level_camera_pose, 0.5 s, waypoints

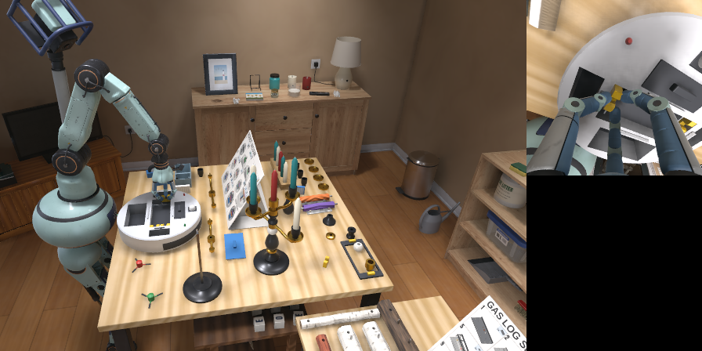R -412 983 1379, -1 100 -1, 15 -1 -99, 17, tips 0 -13 147, 15 10 147, -16 11 147. Base. Camera 1080, 1 53 85, 100 -2 0
R397746595499600499515499401017t500500500i500500500m500500500 B500500500

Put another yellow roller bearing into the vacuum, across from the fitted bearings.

R397746595499600499515499401024t500496499i503502499m497502499
